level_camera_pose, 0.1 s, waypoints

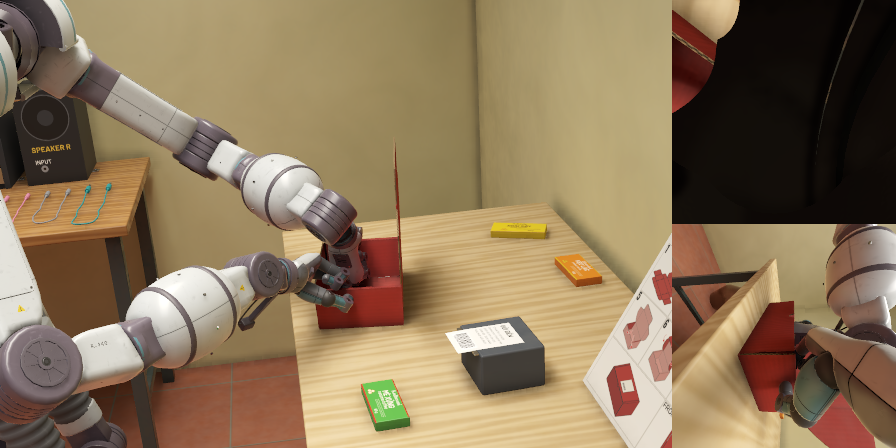R -30 758 1632, 82 56 11, 0 -20 98, 0, tips 25 46 133, 27 71 136, 9 56 79. L -11 763 1869, 34 18 92, 1 -98 18, 8, tips 24 -36 134, 27 -74 133, 9 -54 93. Base. Camera 823, -3 35 94, 100 8 0
R492690658582556511500480598000t500500500i500500500m500500500 L497691717534518592501402518008t500500500i500500500m500500500 B500500500

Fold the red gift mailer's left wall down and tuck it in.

R493689657581557510501481598000t503510495i503483490m500499501 L497689719534516593501401517020t500504501i497480504
